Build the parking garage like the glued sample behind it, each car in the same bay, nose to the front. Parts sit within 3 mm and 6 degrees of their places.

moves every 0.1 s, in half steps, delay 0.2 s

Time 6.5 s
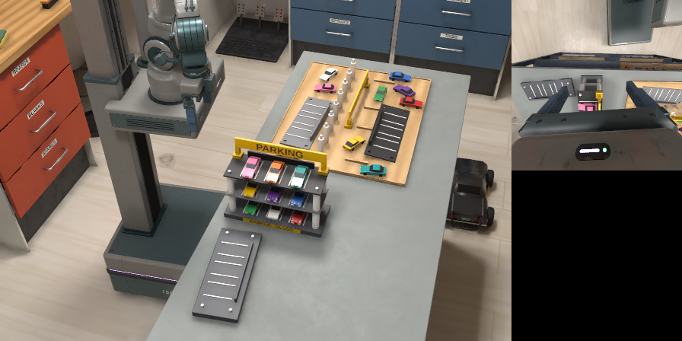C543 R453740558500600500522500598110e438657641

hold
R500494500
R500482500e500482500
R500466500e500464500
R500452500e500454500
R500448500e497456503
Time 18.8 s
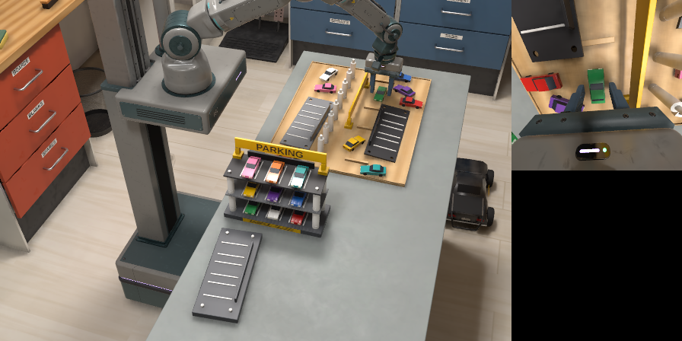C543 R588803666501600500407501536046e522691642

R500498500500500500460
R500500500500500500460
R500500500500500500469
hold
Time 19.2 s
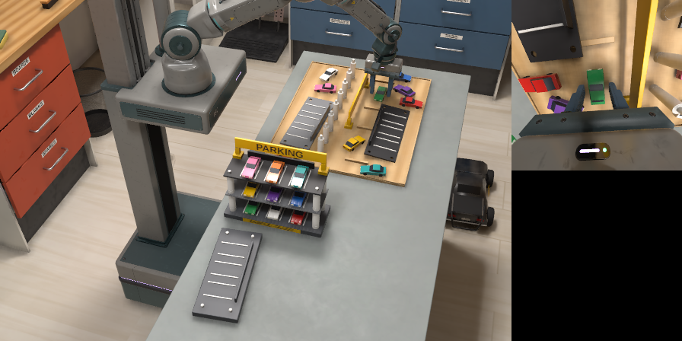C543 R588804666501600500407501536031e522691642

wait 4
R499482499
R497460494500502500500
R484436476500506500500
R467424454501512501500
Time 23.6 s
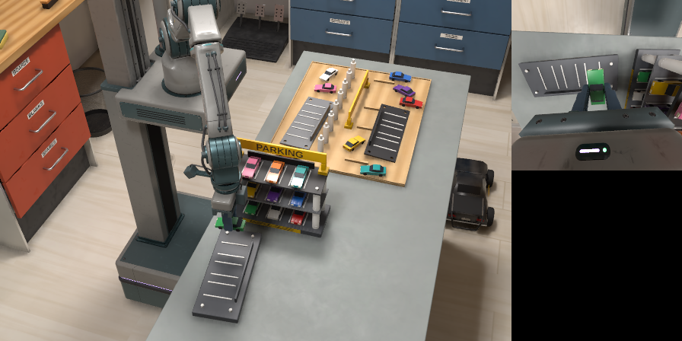C543 R471785502501600501522499598028e457668569

R503528503
R501514504
hold
hold
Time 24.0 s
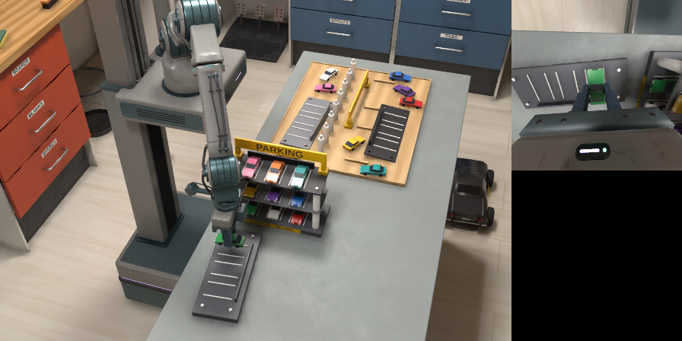C543 R470795501501600499522500598028e458675564

hold
R500500500
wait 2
R503516497
R506530494
R506532494500498500500
R503520497
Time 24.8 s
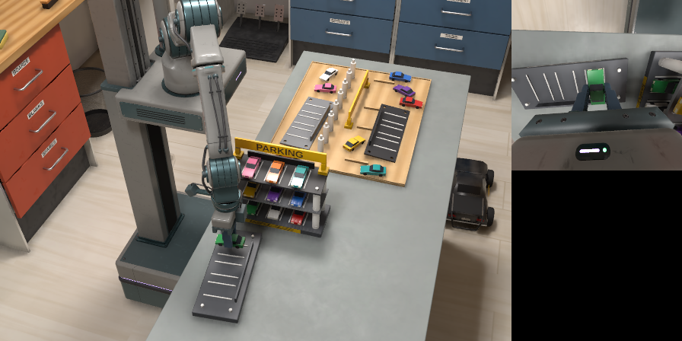C543 R471796501501600499522500598028e458676563

R500510500
R500506500
R500504500
hold
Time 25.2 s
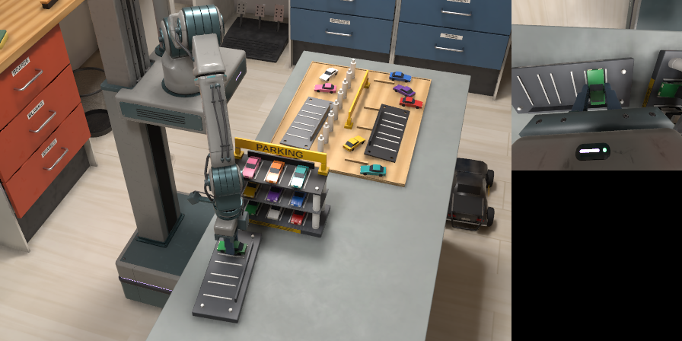C543 R471802500501600499521500598028e458680561

hold
R500502500501500499514
hold
hold
hold
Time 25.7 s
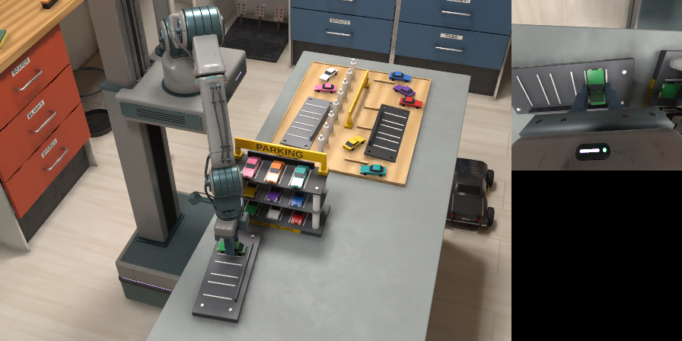C543 R471802500501600499521500598042e458680561

hold
hold
R500480500
R500454503
R503418508
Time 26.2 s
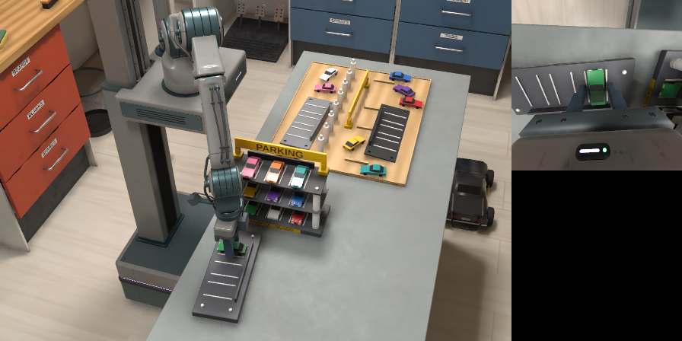C543 R471802500501600500521500598042e458680561

R506390517500498500500
R510372527500496500500
R512370537501494501505
R516376544501492501500
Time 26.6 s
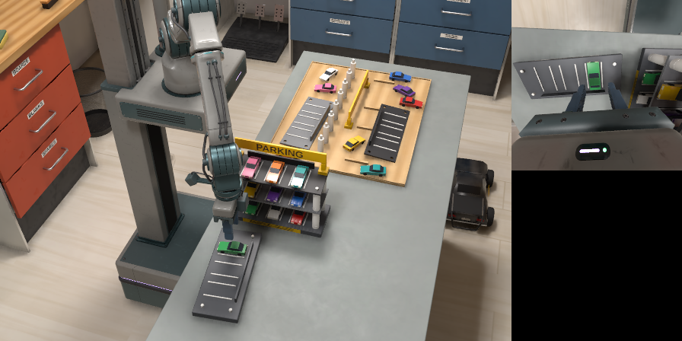C543 R472783502501600499520500598042e457671567

R519384552501492501500
R528398572501490499500
R535412590501486499500
R541432607501482501500
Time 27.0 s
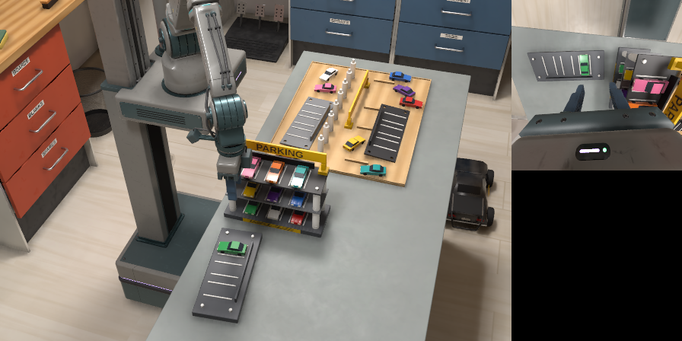C543 R476758512501600499515500599047e455655582

R545448617501482501500
R547466624501482501503
R547476627501480501500
R548488628503480500496
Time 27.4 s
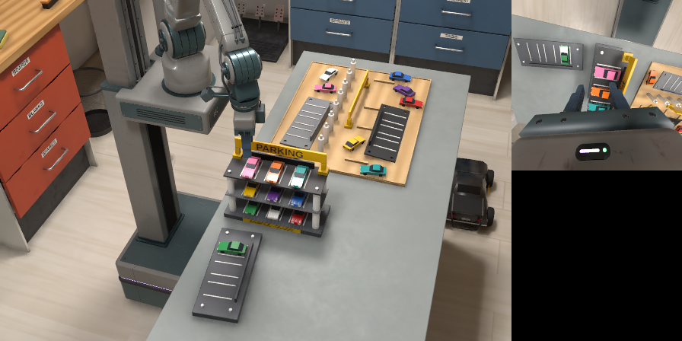C543 R485745535501600500503500600047e453643601

R550496627501480499500
R550506627501480499500
R548512628500480500500
R550518627501482501500
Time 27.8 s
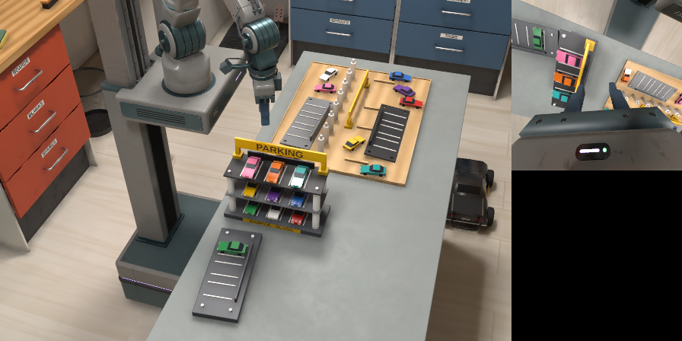C543 R495743561501600500489500599046e449637618

R548520625503482500500
R547526624503480500500
R547530624501480499500
R547532624500480500500
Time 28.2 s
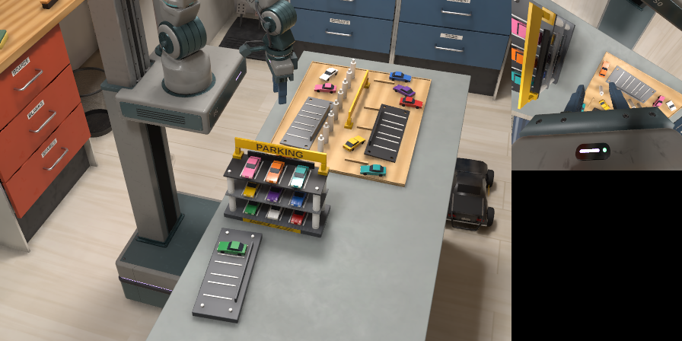C543 R505747587501600500475500597046e448635627

R548534622500482500500
R547538621501482499500
R547540621501482499500
R547542621501480499500
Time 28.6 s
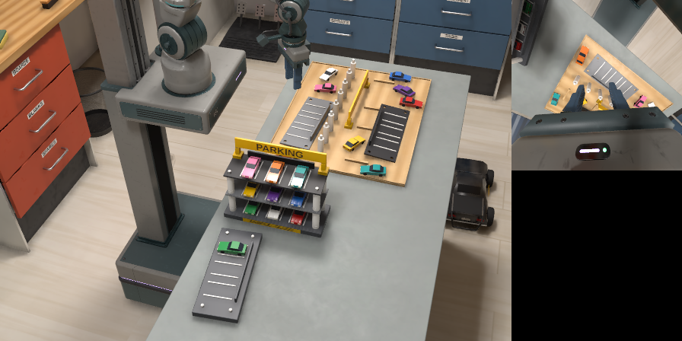C543 R515753613500600500462500593046e451635630

R547542621501480499500
R547544621501482499500
R546544620500482500500
R548544620500482500500
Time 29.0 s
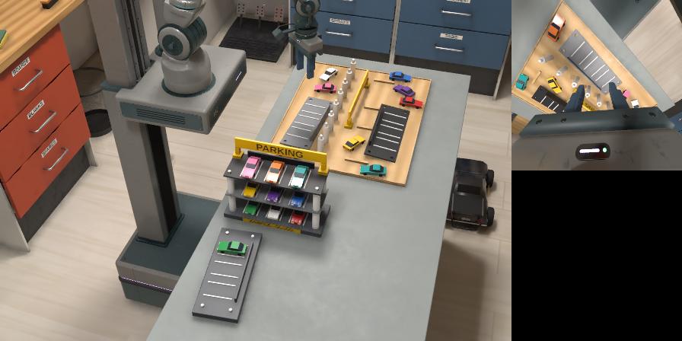C543 R525762638501600501450500586046e463638631

R547546618501482499500
R546546620501482499500
R546546620501480499500
R547548618501480499500
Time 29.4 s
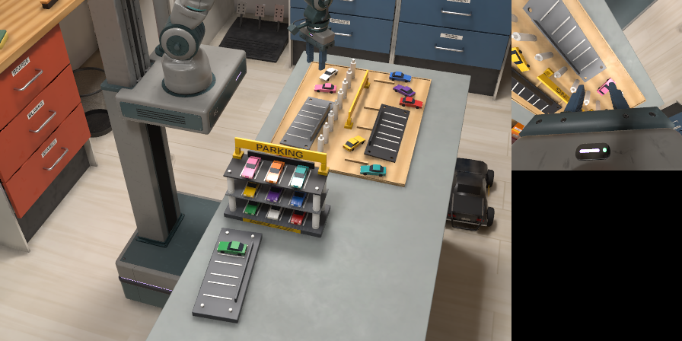C543 R536773666500600501438500578046e485648639

R544554613501482499500
R540564600500484500500
R532570582500488500500
R521562551501492499500
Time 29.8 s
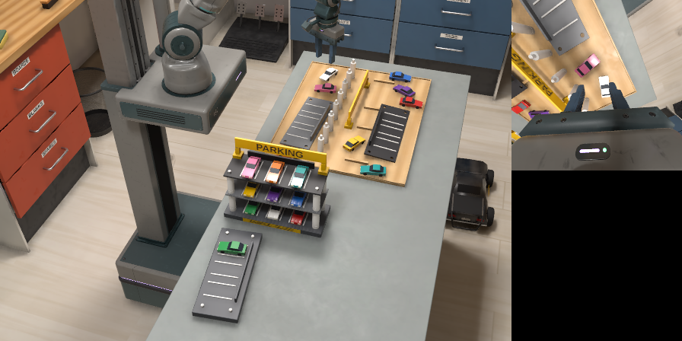C543 R544782687500600501429499570046e496656648

R510548521
R504528504
R501514499
hold
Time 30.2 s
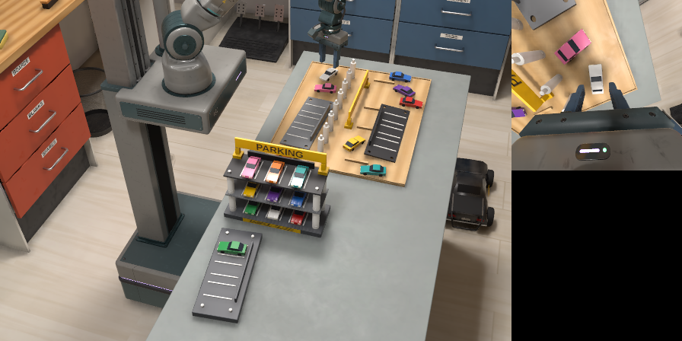C543 R548794697500600501426499567046e506668657

hold
hold
hold
hold
R500522500499498501500
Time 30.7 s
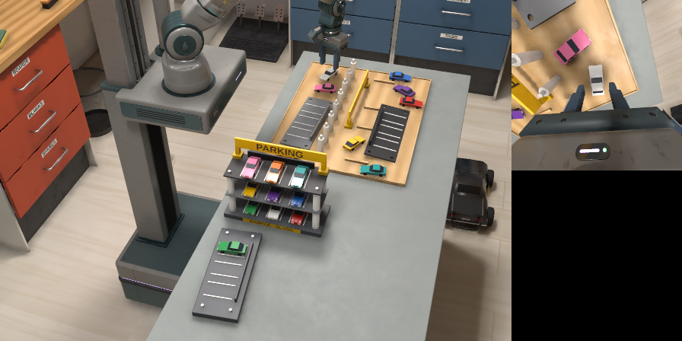C543 R548795696501600502426499567046e506669658

R500542500
R500544500
R500528500
R500514500
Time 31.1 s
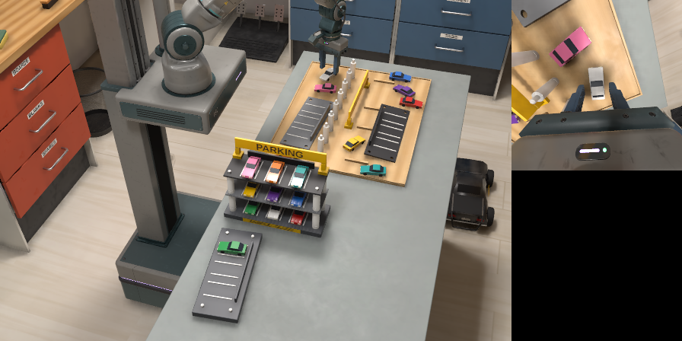C543 R548801697500600501425499566046e508672659

R500508500
R500504500
hold
R500500500499500499460
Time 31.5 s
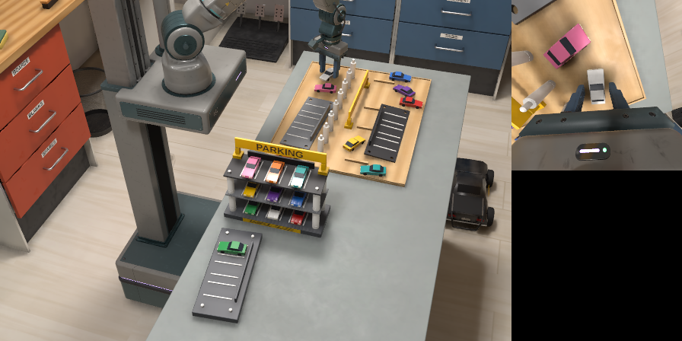C543 R548804697500600501425499566046e510674660

R500500500499500499460
R500500500500500500460
R500500500500500500490
R500500500500500500490
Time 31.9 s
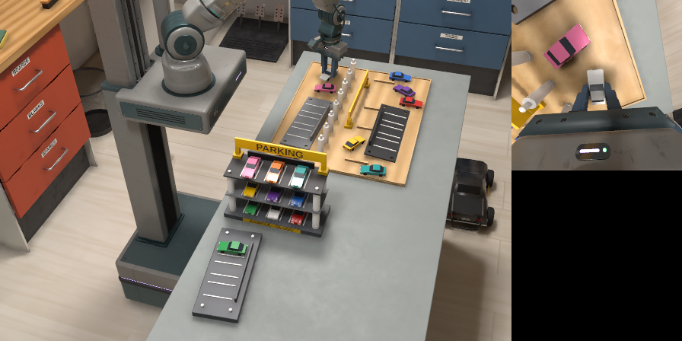C543 R548804697501600500425500566028e510674661

R500500500500500500490
hold
hold
hold
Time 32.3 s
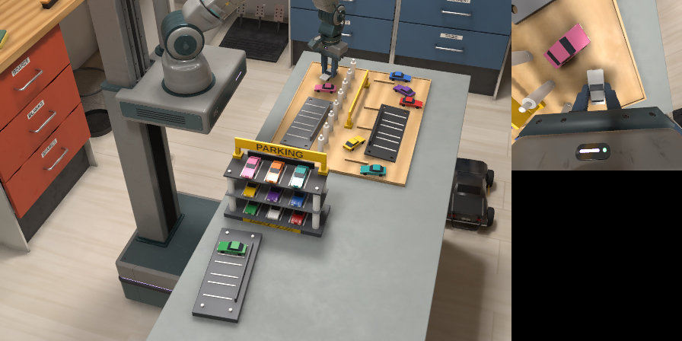C543 R548804697500600500425500566028e510674661

hold
R499480499
R497460494
R490436470500504500500
R479428441500508500500
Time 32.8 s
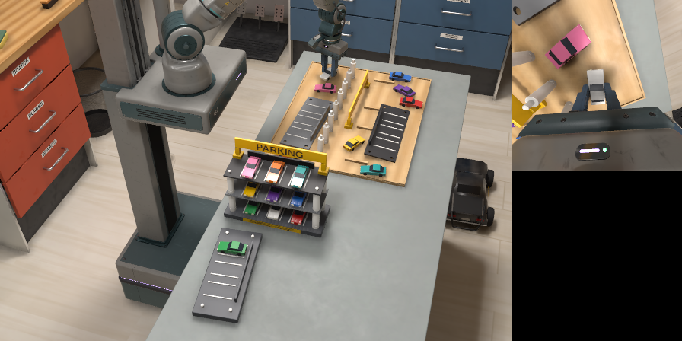C543 R548802697500600500425500566028e510673660

R468434410500512500500
R459452390500516500500
R454466380500518503500
R454472378500518503500
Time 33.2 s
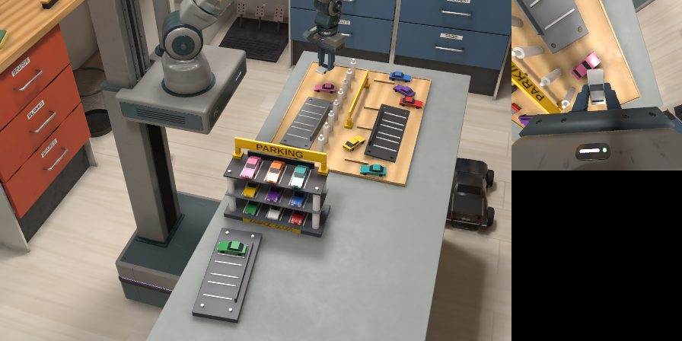C543 R542788680501600500431500572028e498658648

R454472378499518501500
R454468378500518500500
R454462380500518500500
R456460382500518500500
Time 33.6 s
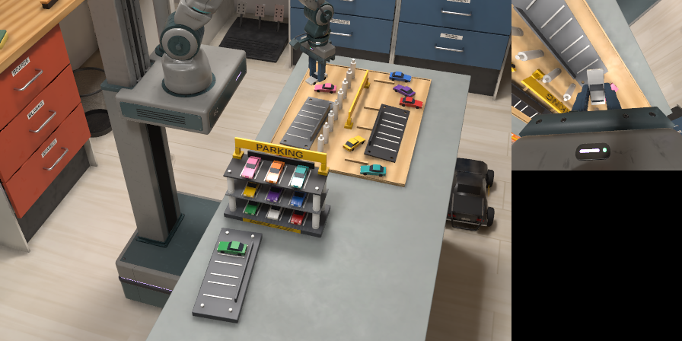C543 R533782658500600500439500579028e490651638

R457456383499516501500
R457452383499516501500
R457450383499516501500
R456448385500516500500
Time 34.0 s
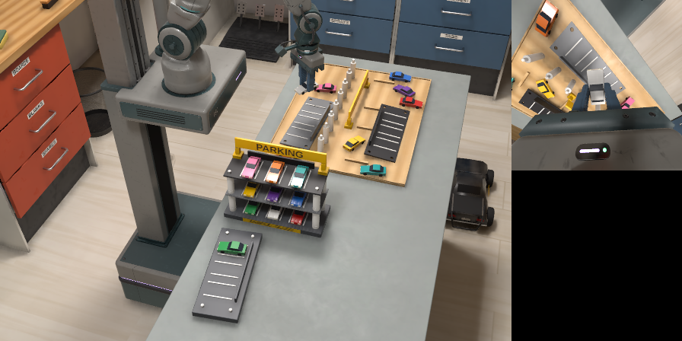C543 R524774633501600500449500586028e476644627

R459446387500516500500
R459444387499516501500
R459444387499516501500
R459446387500518500500
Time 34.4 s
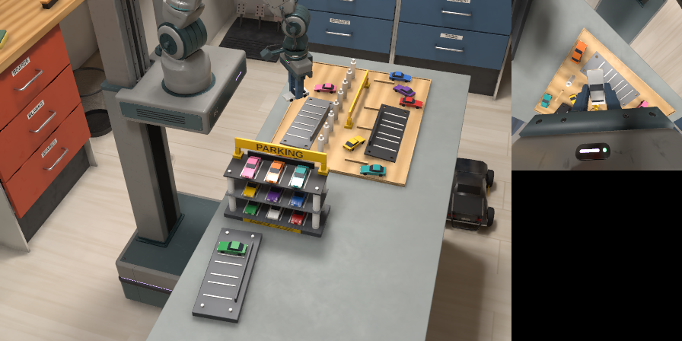C543 R515763609501600500460500592028e460638624

R457446386500518500500
R457448386499516501500
R459452385499516501500
R457456383500516500500
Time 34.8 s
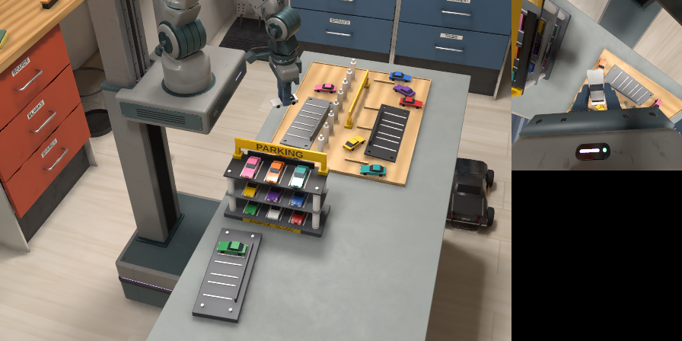C543 R506751585501600500471500596028e451636624

R456462379500518500500
R454470378499518501500
R454482378499518501500
R454494378497518500500e505520432
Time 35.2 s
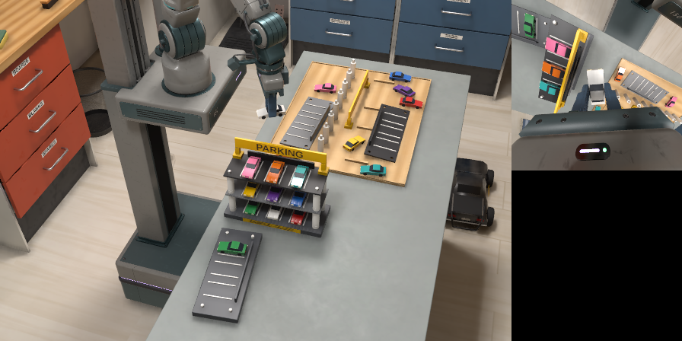C543 R497742561501600500483500599028e449637619

R456510376499518499500
R454526378499518499500
R457542383500516500500
R459556387499516501500
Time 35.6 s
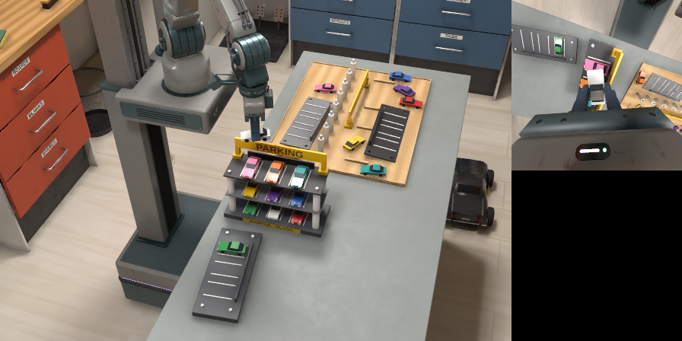C543 R486743532501600500498500600028e450643601

R462568393497516500500
R465578399497514500500
R466586406499514499500
R469594411499512499500
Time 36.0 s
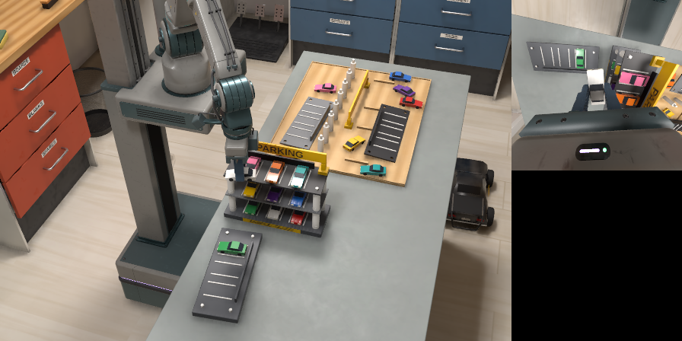C543 R478754512501600500508500600028e452651587

R472602420497512500500
R478606428497510500500
R481608437500510500500
R482604447500508500500
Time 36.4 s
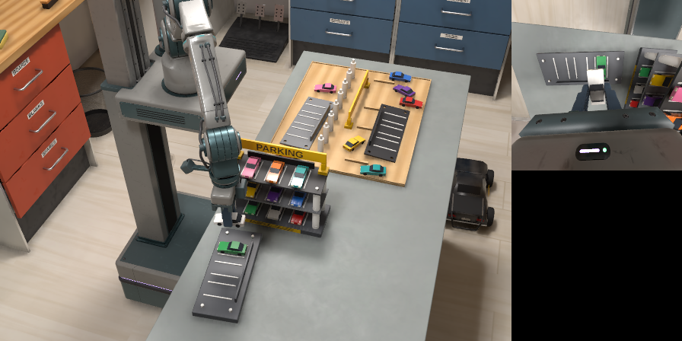C543 R471774494501600499516500599028e452666569

R488582463
R497554483497502500500
R501528496
R501514501
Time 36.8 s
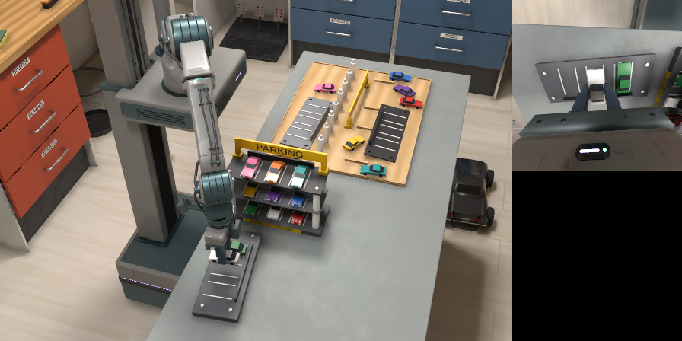C543 R468794484501600500521500598028e452686556

hold
R501500501
hold
hold
R500500500
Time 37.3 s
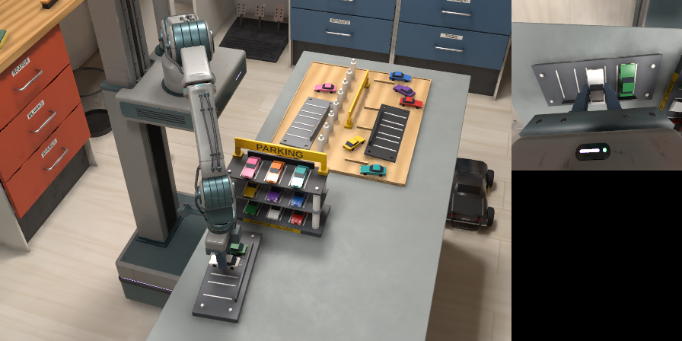C543 R468796485501600499521501598028e453686556

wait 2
R500516500
R500530500501500501500
R500532500
R500520500
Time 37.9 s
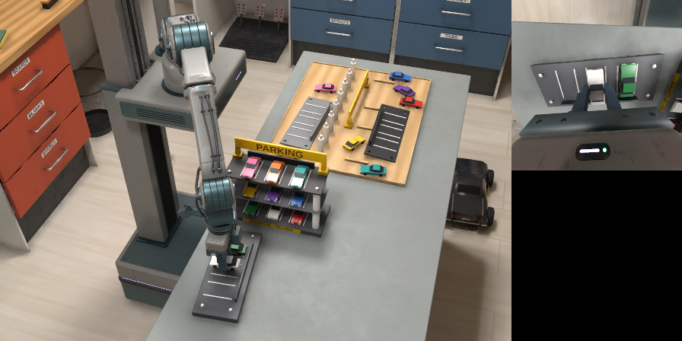C543 R468798485501600499521501598028e453687555

R500512503
hold
R500504500
hold
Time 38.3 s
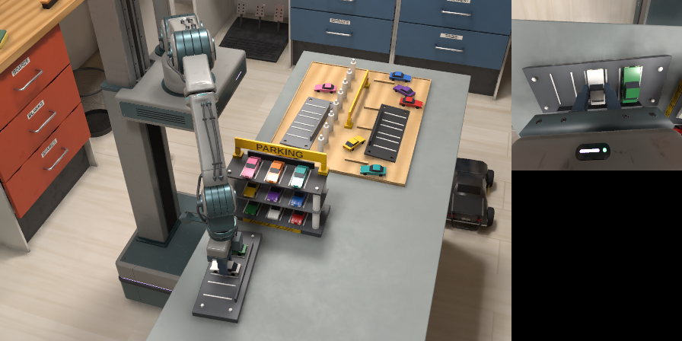C543 R468802485500600500521500598028e453691554

hold
R500500500
hold
hold
hold
R500500500500500500514
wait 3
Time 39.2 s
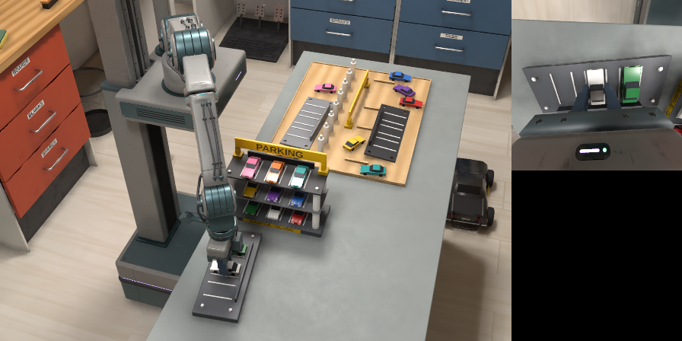C543 R468802485500600500521500598033e453691554

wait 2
R501484501
R504464504
R514436517500492500500
R526414534501484501500
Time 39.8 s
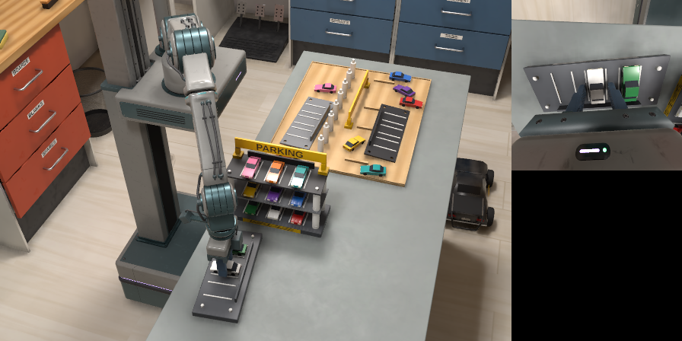C543 R468800485500600500521500598042e453690554

R535400542501478501500
R537400545501476501500
R547404554501470501500
R558410567500466500500
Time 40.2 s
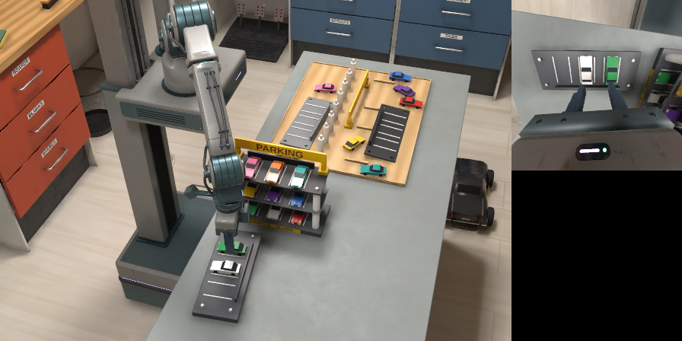C543 R474782491500600500510500600042e454677561

R568416577500462500500
R570424582501458501500
R572434584501456501500
R575440587501454501500
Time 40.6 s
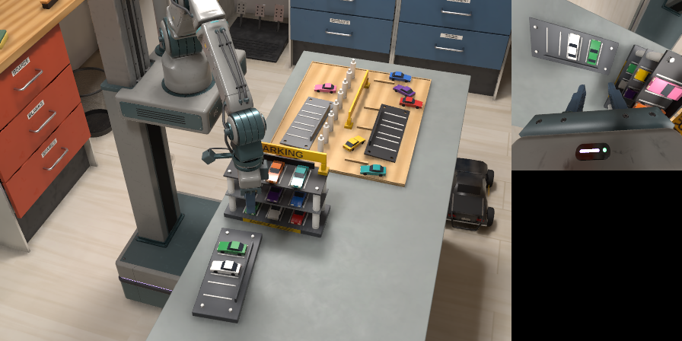C543 R486764505499600499484501599042e456663574

R579446591501454501500
R581452592501452501500
R582460594500452500500
R583468595500450500500
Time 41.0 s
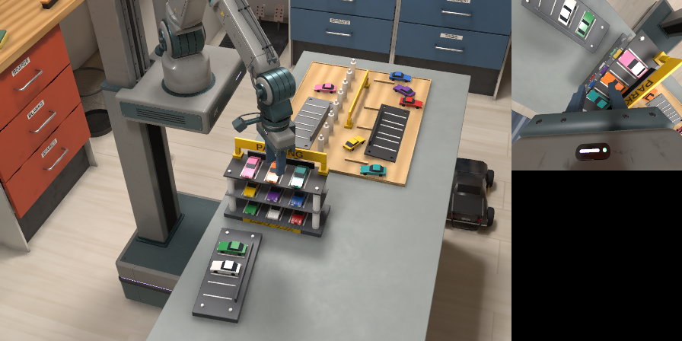C543 R502752524498600499453500588042e458653587

R585476596500450500500
R586484598500450500500
R586490598499448501500
R585498599499448501500
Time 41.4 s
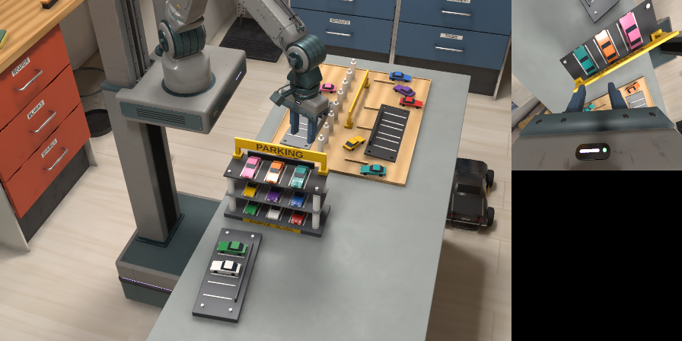C543 R520745543499600498425500566042e461648596

R586504598500448500500
R586512598500450500500
R586518598500450500500
R586522598500450500500
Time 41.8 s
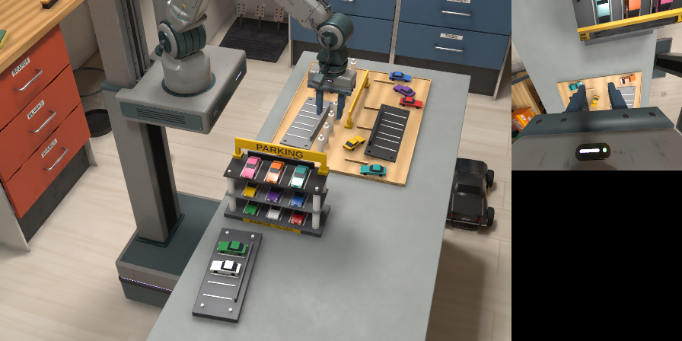C543 R537745564499600496406500534042e467647602

R585526596499450499500
R583532595499450499500
R585536596499450499500
R583540595500452500500
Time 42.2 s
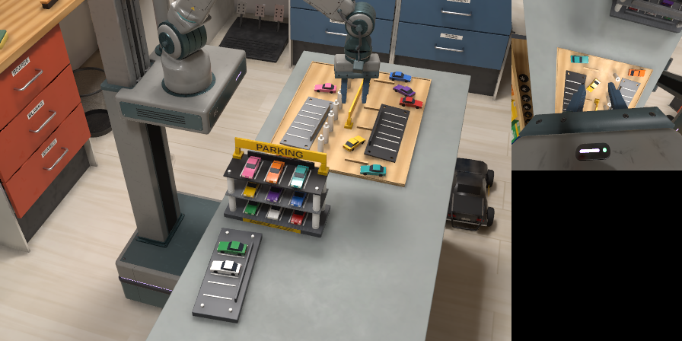C543 R555750584500600495400500498042e477651604

R583542595499452499500
R582544594500452497500
R582546594500452497500
R581550592499452499500
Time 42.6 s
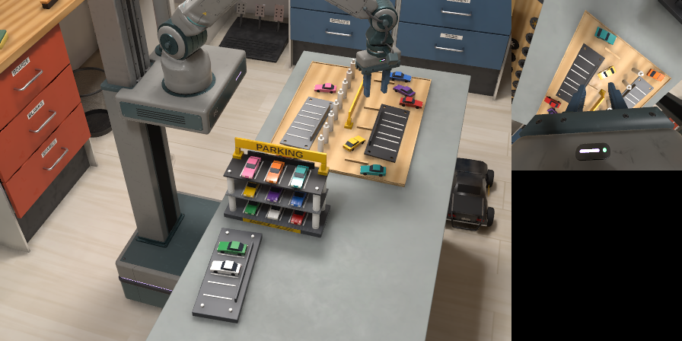C543 R573758604502600495407500464042e491659606

R581552592499452499500
R581552592500452497500
R579552591500454497500
R578554589500454497500
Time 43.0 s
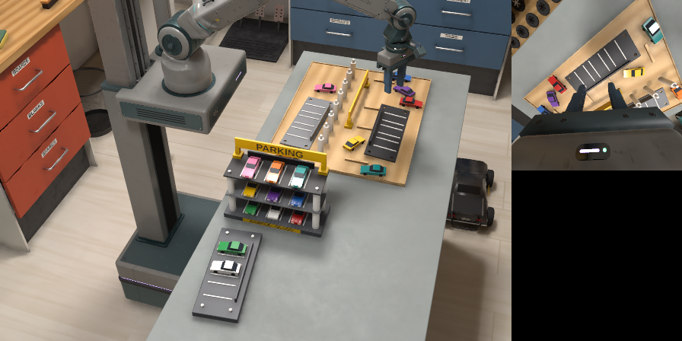C543 R590769623504600496425500434042e506672611

R575558587500456497500
R568560577500460497500
R559566566500464497500
R549570556500470497500
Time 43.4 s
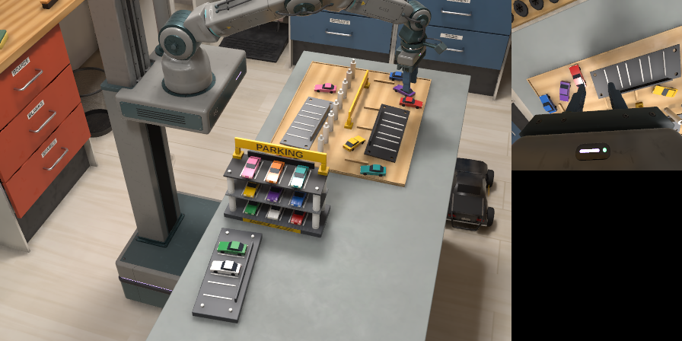C543 R606780641506600497450501414042e520690620

R532564536500482497500
R516548515500492497500
R506526500
R501512499
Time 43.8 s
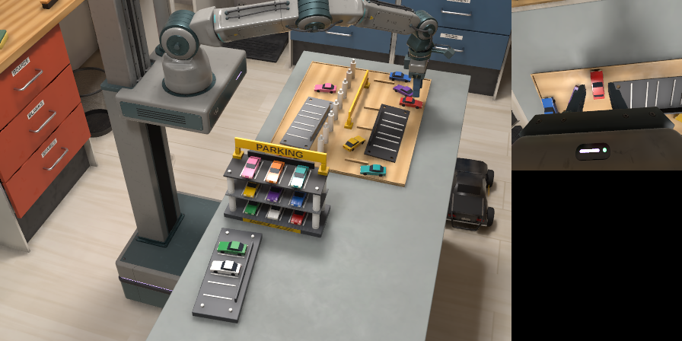C543 R614794651508600498466501406042e528709631

R500504500500500500500
hold
hold
hold
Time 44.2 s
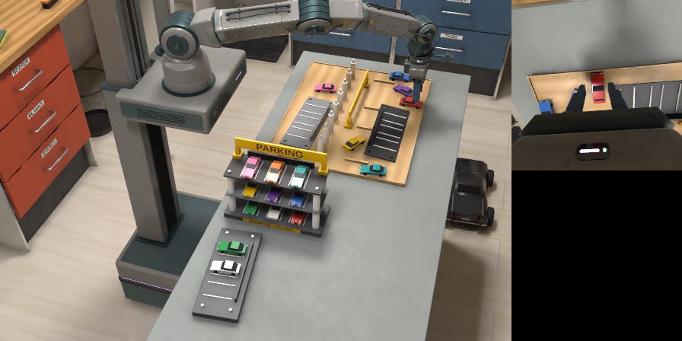C543 R615796651508600498467501406042e528712631

hold
R499520499500498500500
R500538497499498499500
R500540497
R499524499
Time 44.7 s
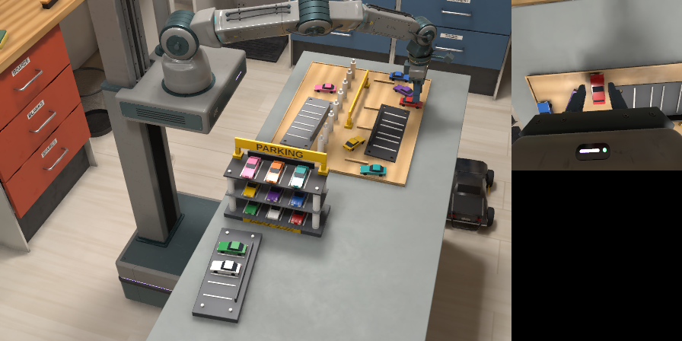C543 R614799651508600498467501406042e528712631

R499514499
R499508499
R500504500
hold
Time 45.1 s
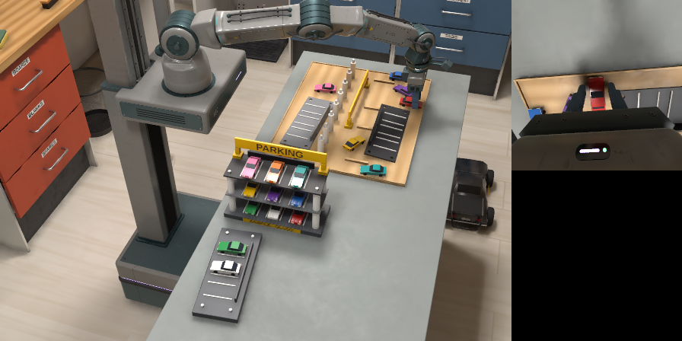C543 R614804650509600498467501405042e529716632

R500500500500498500460
R500500500500498500460
R500500500500500500467
hold
